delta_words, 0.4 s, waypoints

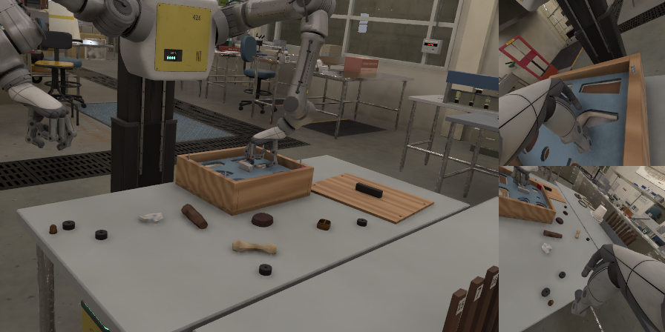R -422 316 1003, 1 100 0, 99 -1 -14, 16, tips 16 28 122, 18 74 123, 7 47 80, -11 43 71. L 82 452 1472, -4 100 -1, 99 4 -11, 23, tips 15 -24 123, 17 -78 124, 7 -47 80, -11 -43 71. Base. Camera 529, 3 30 95, 99 -10 0

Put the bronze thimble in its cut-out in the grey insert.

R open 1t500500500i500500500m500501500r500500500 L up 135 open 1t500500500i500500500m500500500r500500500 B500500500
